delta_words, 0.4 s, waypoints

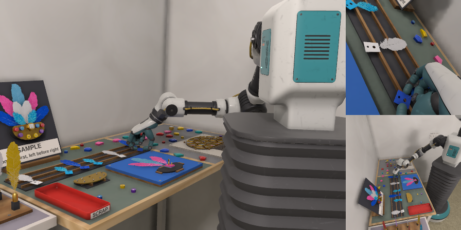R -113 387 1314, 0 100 0, -100 0 6, 8, tips 17 31 106, 18 63 108, 7 44 70, -10 40 62, -21 39 56. Base. Camera 391, 1 18 98, 100 -4 0

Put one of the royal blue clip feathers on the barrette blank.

R right 1 up 9 tipaway 0 close 8t501505499i502492497m500500495r500501496l500501497 B500500500
